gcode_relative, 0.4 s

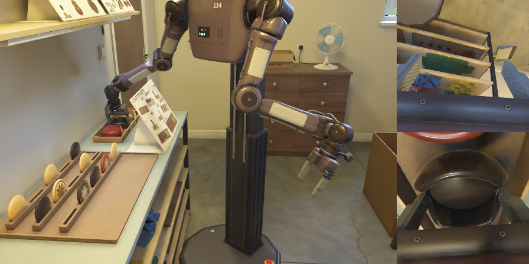R 98 -731 34, -28 -23 -93, 62 -78 1, 96. L 87 411 70, 35 -29 -89, 64 77 0, 110. Base. Camera 1117 862 696, -67 -64 -37, -68 73 -2

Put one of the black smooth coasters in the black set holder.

T1 G91 G1 X19.4 Y7.6 Z43.9 A0.2 B-1.6 C-2.0 S101.9
T2 G91 G1 X-0.4 Y-0.1 Z0.1
